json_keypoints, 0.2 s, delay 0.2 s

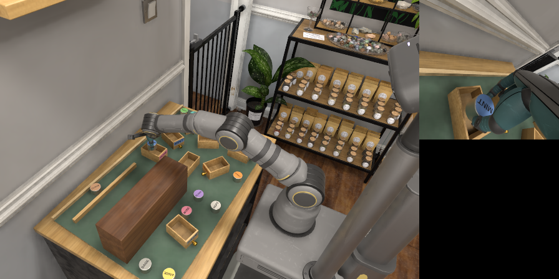R 650 -67 91, 0 0 -100, 56 -83 0, 20, tips 13 17 104, 13 61 105, 6 37 53. Base. Camera 97 646 939, 29 -68 -68, -89 -45 7
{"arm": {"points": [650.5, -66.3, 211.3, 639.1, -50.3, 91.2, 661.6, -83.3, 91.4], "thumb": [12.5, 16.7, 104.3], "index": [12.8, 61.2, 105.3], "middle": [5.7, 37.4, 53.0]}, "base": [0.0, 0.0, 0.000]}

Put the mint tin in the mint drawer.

{"arm": {"points": [657.7, -79.3, 210.9, 650.0, -70.4, 90.8, 665.3, -89.5, 90.9], "thumb": [13.5, 34.2, 100.6], "index": [14.7, 44.6, 101.4], "middle": [5.7, 37.5, 52.9]}, "base": [0.0, -0.1, 0.000]}
